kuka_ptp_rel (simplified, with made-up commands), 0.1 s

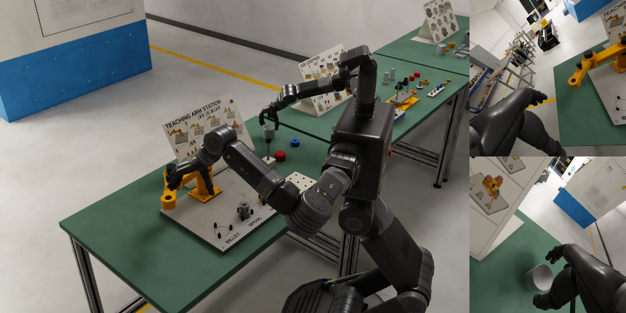R joints 79 74 -95 89 -123 46 -129, 511 -494 76, 0 0 -100, 94 -34 0, 73, tips 15 3 124, 24 91 126, 6 91 125, -10 40 66, -21 39 59. L joints 4 99 25 100 96 -80 14, 401 477 383, 0 0 -100, -100 1 0, 96, tips 15 12 123, 21 -106 124, 4 -106 125, -13 -107 122, -28 -104 102. Torso joints 321. Base. Camera -205 1503 1234, 35 -77 -53, -92 -40 -3

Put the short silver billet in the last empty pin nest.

R: PTP_REL {A1 -0.63, A2 -0.26, A3 -0.17, A4 -0.35, A5 -0.51, A6 -0.69, A7 0.53}
R: GRIP(64.8)
R: SET_thumb({thumb_x 0.1, thumb_y 2.0, thumb_z 0.0})
R: SET_index({index_x 0.0, index_y -1.5, index_z 0.0})
R: SET_middle({middle_x 0.0, middle_y -1.9, middle_z 0.0})
